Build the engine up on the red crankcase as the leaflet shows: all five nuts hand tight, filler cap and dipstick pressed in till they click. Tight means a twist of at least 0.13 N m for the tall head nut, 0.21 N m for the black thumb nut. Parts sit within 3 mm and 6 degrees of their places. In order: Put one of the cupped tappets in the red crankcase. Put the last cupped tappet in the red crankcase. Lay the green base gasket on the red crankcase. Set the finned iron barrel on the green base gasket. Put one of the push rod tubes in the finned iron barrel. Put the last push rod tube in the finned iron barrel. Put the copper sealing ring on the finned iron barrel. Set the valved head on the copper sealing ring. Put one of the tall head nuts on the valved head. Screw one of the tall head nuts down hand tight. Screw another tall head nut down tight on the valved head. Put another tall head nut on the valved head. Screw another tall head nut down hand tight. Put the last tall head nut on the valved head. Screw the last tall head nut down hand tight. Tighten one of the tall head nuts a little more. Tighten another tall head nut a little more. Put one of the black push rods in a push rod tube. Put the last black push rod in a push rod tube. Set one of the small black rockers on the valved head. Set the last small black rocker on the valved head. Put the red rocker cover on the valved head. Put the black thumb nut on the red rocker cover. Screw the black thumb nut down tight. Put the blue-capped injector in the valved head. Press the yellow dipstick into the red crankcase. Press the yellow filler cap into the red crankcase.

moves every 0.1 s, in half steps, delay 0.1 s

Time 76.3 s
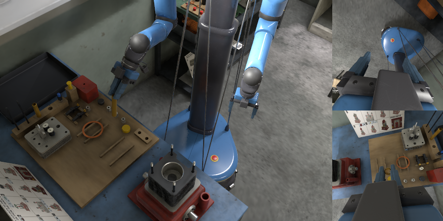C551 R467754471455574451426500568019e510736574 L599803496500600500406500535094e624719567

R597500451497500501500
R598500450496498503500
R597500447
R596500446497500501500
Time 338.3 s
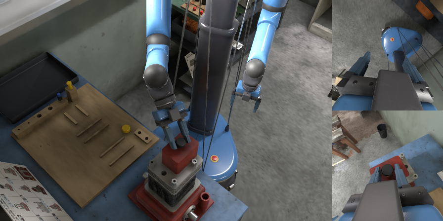C551 R525729402536570438413500450035e505719513 L599791495500600500406500535094e624708567

hold
hold
R495498504
R483498511502502501500
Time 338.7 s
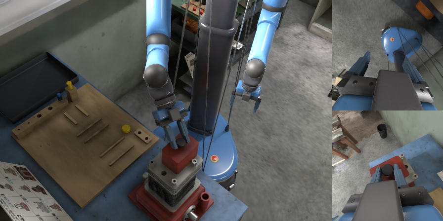C551 R525729403536570438413500450035e504719513 L599791495500600500406500535094e624708567

R489500494
R513500453
R526500446
R526498480
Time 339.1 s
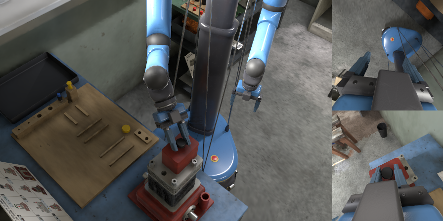C551 R527729398536571439413501450036e505716508 L599791496500600500406500535094e624708567

R509500522
R487502559
R474500559
R473498522
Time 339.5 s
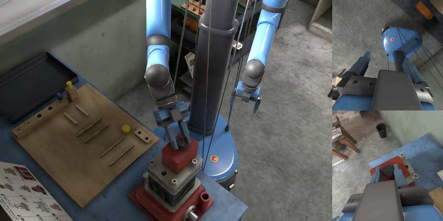C551 R524729405535571438413500451035e504720515 L599791494500600500406500535094e624708567

R490496477
R519498438
R530500437
R529502474
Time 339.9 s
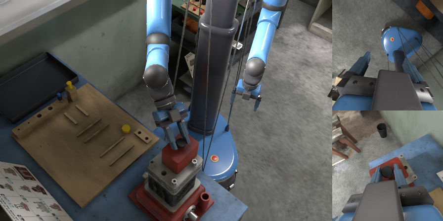C551 R526728399536571439413500450035e505717510 L599791496500600499406500535094e624708567

R509504525
R485504564
R471504564
R472498524
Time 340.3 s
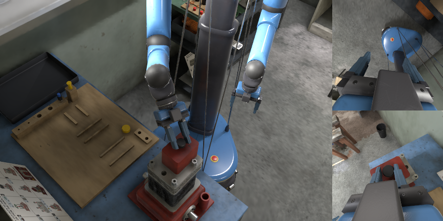C551 R524729405535571438413500451035e504720515 L599791494500600500406500535094e624708567

R491496475
R521500434
R531502435
R528502476
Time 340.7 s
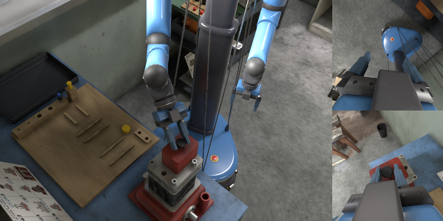C551 R527728398536571439414500450035e505716508 L599791496500600500406500535094e624708567

R509504527
R485502564
R471504564
R472500524
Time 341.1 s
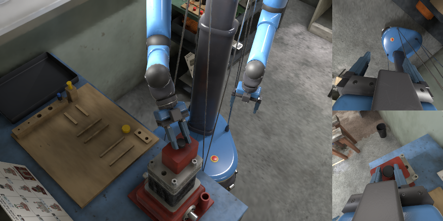C551 R525729404535571438413500451036e505719513 L599791494500600500406500535094e624708567

R491498475
R521500434
R531502435
R528502476
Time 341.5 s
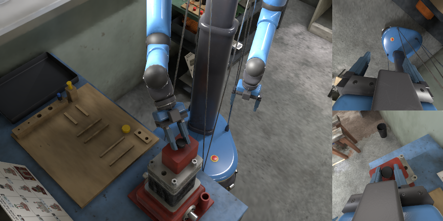C551 R527728399536571439413500450036e505717510 L599791496500600499406500535094e624708567

R509504527
R484502566
R470504566
R472500524
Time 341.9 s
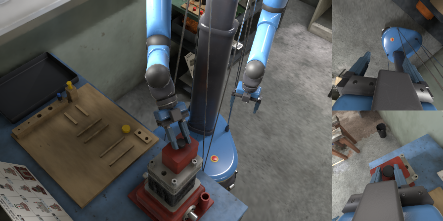C551 R525729404535571438413500451036e505719513 L599791494500600500406500535094e624708567

R491498473
R521500434
R531500435
R528502476
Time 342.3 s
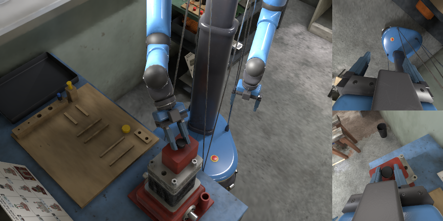C551 R527729398536571439413500450035e505716508 L599791496500600500406500535094e624708567

R509502527
R484502566
R470504566
R472500524
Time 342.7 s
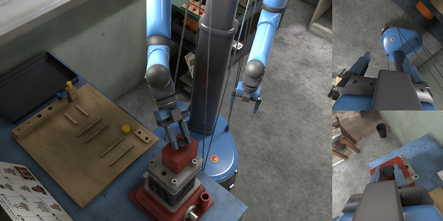C551 R524729405535570438413500451035e504720515 L599791494500600500406500535094e624708567

R491496475
R521500434
R531502435
R528502476
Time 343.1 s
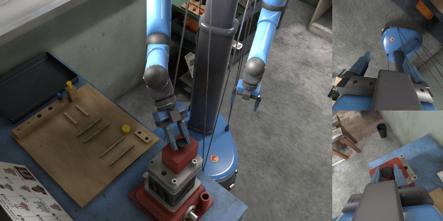C551 R527729398535571439413500450035e505716508 L599791496500600500406500535094e624708567

R508502529
R483500568
R471502564
R472500524
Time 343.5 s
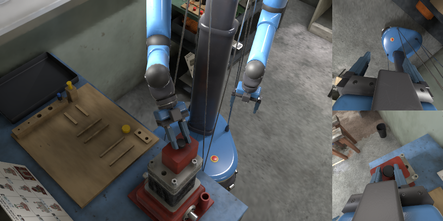C551 R525729404535571438413500451036e505719513 L599791494500600500406500535094e624708567

R491498473
R519500433
R531500435
R528502476
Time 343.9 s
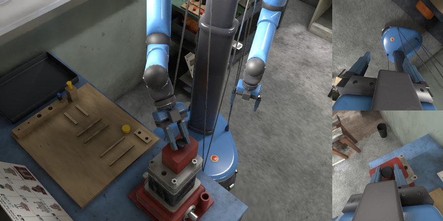C551 R527728398536571439413500450035e505716508 L599791496500600500406500535094e624708567

R510502528
R483500568
R470502566
R472498524
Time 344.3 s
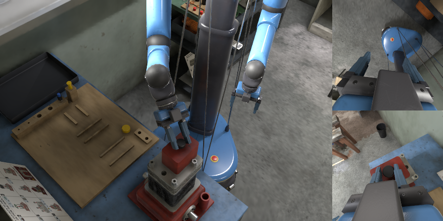C551 R524729405535571438413500451035e504720515 L599791494500600500406500535094e624708567

R491498475
R519500433
R531502435
R529502479
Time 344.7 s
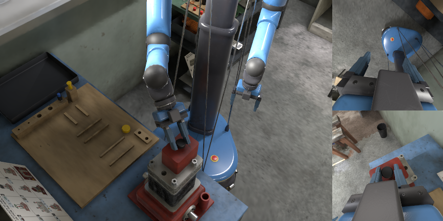C551 R527729398535571439413500450035e505716508 L599791496500600500406500535094e624708567

R509502530
R483500568
R469502565
R472498524
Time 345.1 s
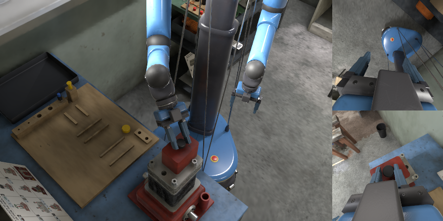C551 R525729404535571438413500451036e505719513 L599791494500600500406500535094e624708567

R487496482
R510500460
R514504464
R508508488
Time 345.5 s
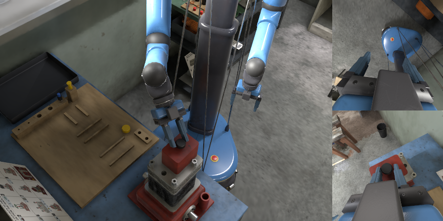C551 R525728402536571439413500450035e504718512 L599791496500600500406500535094e624708567

R503506508
hold
hold
hold
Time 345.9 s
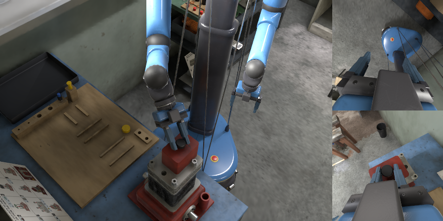C551 R525730402535571439413500451035e505718512 L599791495500600500406500535094e624708567

hold
hold
hold
hold
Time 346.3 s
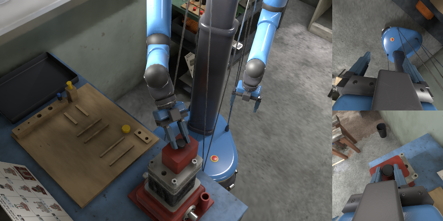C551 R525730402535571439413500451035e505718512 L599791495500600500406500535094e624708567

hold
R498498504
hold
hold
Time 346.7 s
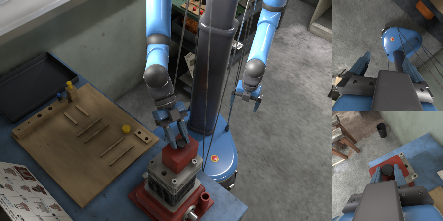C551 R525729403535571438413500451035e505718513 L599791495500600500406500535094e624708567

hold
R489498508
R482494509
R499496475
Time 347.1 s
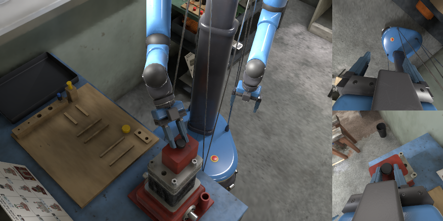C551 R524729404535571439413501450036e504719513 L599791495500600500406500535094e624708567

R521496443
R527496462
R519498503
R495502545
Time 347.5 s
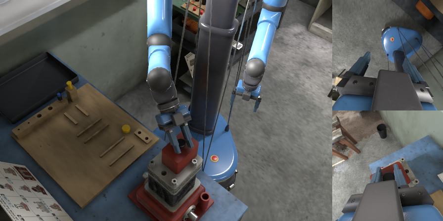C551 R528729398535571438413500451036e506717509 L599791495500600500406500535094e624708567

R477500567
R471498543
R478496500
R503498454
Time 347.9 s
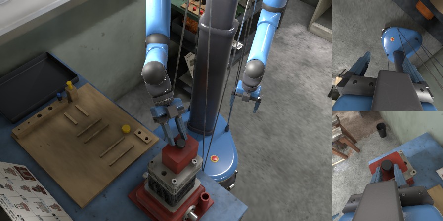C551 R523729405535571439413500450036e504719514 L599791495500600500406500535094e624708567

R526500428
R531502453
R521504502
R496502547
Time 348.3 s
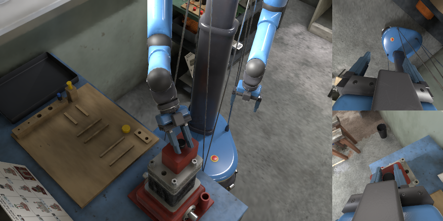C551 R528729398535571439413500450035e505716508 L599791495500600500406500535094e625708567

R474500572
R469498547
R479496498
R505496451
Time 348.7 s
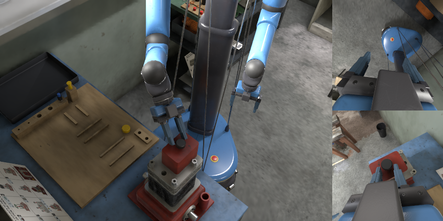C551 R523729406535570438413500451035e504720516 L599791495500600500406500535094e624708567

R529502427
R531504453
R521504502
R495502549
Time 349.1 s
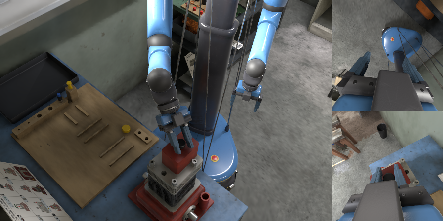C551 R528729398535571439413500451036e506717509 L599791494500600500406500535094e624708567

R473500574
R469498547
R479496498
R505498451
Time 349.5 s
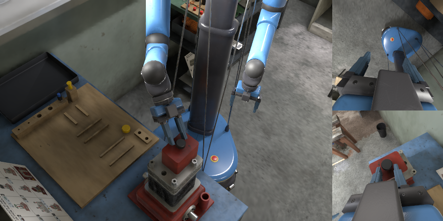C551 R523728405535570438413500450035e504719514 L599791496500600500406500535094e624708567

R528504429
R530504455
R521504504
R495502549
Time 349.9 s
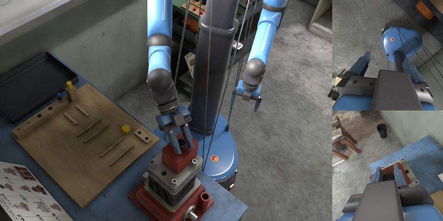C551 R529729398535571439413500451036e506717509 L599791494500600500406500535094e624708567

R471498573
R469496547
R477496501
R499498468
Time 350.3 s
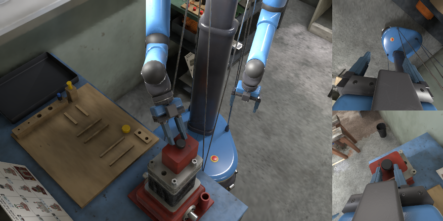C551 R522728406535570438413500451035e504719514 L599791496500600500406500535094e624708567

R515504458
R511508474
R504508502
hold
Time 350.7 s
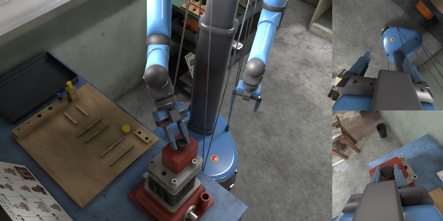C551 R525729402535571439413500451035e505718512 L599791495500600500406500535094e624708567

R499500506500500500483
R500496504
hold
R502500501
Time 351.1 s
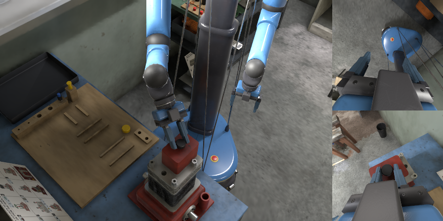C551 R525729403535571439413500451031e505718512 L599791495500600500406500535094e624708567

hold
hold
R500502500500504500500
R499502497500514500500
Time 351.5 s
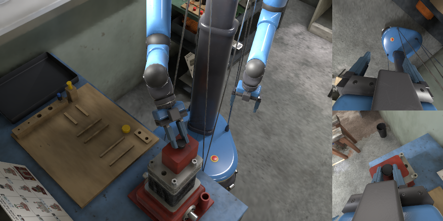C551 R525729403535571439413500451030e505718513 L599791495500600500406500535094e624708567

R499502497500524500500
R499502497500532500500
R499502497500534500500
R496502498500536500500
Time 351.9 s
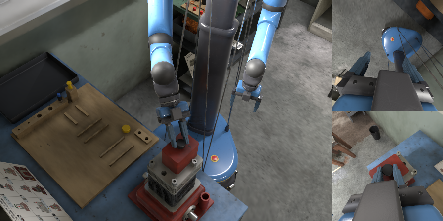C551 R525729403524571433406500467030e506719515 L599791495500600500406500535094e624708567

R496502498500536500500
R496502498500538500500
R496502498500538500500
R496502498500538500500
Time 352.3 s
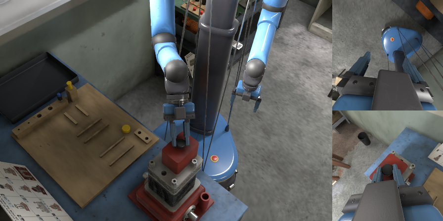C551 R525729403506571429400500492030e510720516 L599791495500600500406500535094e624708567

R496502498500538500500
R495502497500538500500
R494502499500538500500
R495502502502538501500
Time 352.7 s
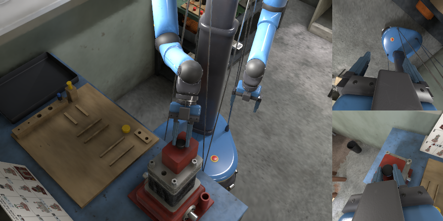C551 R525729402487570430402500518030e513719515 L599791495500600500406500535094e624708567

R495502502502532501500
R494502499500524500500
R494502499500516500500
hold
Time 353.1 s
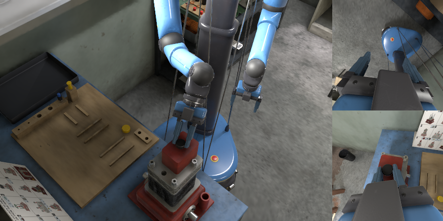C551 R524729403474570434407500537030e517717512 L599791495500600500406500535094e624708567

hold
R494502499501518498500
R493502501501530498500
R493502501500522500500
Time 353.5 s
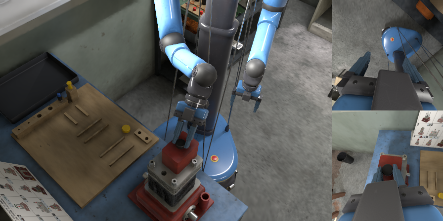C551 R524729403469571436410500544030e518717511 L599791495500600500406500535094e624708567

hold
R494502499500506500500
hold
hold
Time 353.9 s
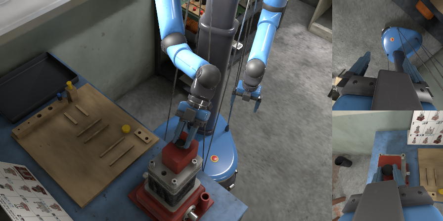C551 R524729403465570438413500549030e519716510 L599791495500600500406500535094e624708567

R494502499500504500512
hold
hold
hold
hold
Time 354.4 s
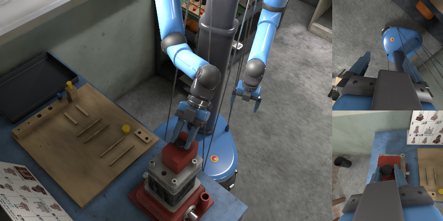C551 R524729403465570438413500550042e519716510 L599791495500600500406500535094e624708567

hold
hold
hold
hold
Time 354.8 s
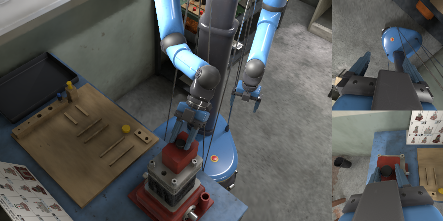C551 R524729402464570439414500550042e519716509 L599791495500600500406500535094e624708567

hold
R502500501
hold
hold
R500500500
